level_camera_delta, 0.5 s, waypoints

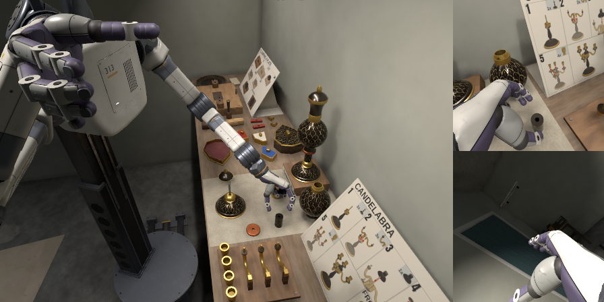R -104 82 260, 96 -2 -29, -29 0 -96, 96, tips 15 -12 123, 21 106 124, 4 106 125, -13 107 122, -28 104 102. L 153 799 681, 3 88 -48, -100 0 -5, 58, tips 15 -10 124, 24 -83 125, 6 -83 125, -10 -40 66, -22 -39 60. Base. Camera 884, -3 62 79, 100 5 0

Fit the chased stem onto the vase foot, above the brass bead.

R500500499 L500536492500500500483t499491500i500509500m500510500r500500500l500500500 B500500500
